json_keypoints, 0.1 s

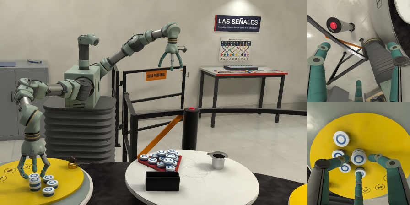R -45 -780 176, 0 0 -100, -97 24 0, 53, tips 0 -34 146, 30 17 146, -30 17 146. L 560 102 500, 0 0 -100, 0 -100 0, 142, tips 0 82 147, 71 -41 147, -71 -41 147. Base. Camera 394 -2067 837, 3 97 -26, 100 -2 4
{"right": {"points": [-45.6, -780.2, 296.4, -10.0, -788.6, 176.4, -80.9, -771.3, 176.3], "thumb": [0.0, -34.2, 146.1], "index": [30.1, 16.9, 146.3], "middle": [-30.1, 17.2, 146.4]}, "left": {"points": [559.8, 101.7, 619.7, 559.5, 20.9, 499.6, 559.6, 183.0, 499.9], "thumb": [0.0, 82.0, 146.6], "index": [71.1, -41.0, 146.5], "middle": [-71.1, -41.0, 146.5]}, "base": [0.0, 0.0, 0.000]}

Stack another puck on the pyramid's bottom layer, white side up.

{"right": {"points": [-45.2, -780.5, 287.8, -9.8, -788.9, 167.8, -80.5, -771.6, 167.8], "thumb": [0.0, -34.3, 146.1], "index": [29.4, 16.4, 146.2], "middle": [-29.4, 16.7, 146.3]}, "left": {"points": [559.5, 101.7, 620.0, 559.4, 20.7, 499.9, 559.5, 182.8, 500.1]}}
